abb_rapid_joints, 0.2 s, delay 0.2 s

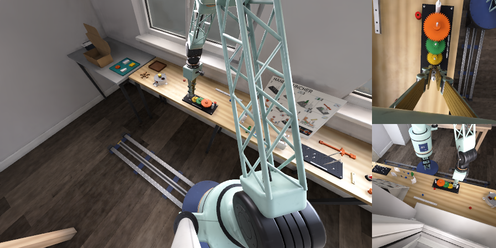R joints -15 50 97 0 32 -40, 823 206 84, 0 0 -100, -81 58 0, 13. Torso joints 149. Base. Camera 50 214 804, 54 3 -84, 5 -100 0
MoveAbsJ [-14.6,50.5,97.2,-0.2,32.2,-39.8], vmax, fine, tool0;
g_MoveTo 13.0;
Set_torso [148.8];
Set_base [0.0,0.0,0.0];

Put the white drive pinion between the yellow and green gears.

MoveAbsJ [-14.6,51.1,97.3,-0.2,31.3,-39.8], vmax, fine, tool0;
g_MoveTo 0.3;
Set_base [-0.1,-0.1,0.0];
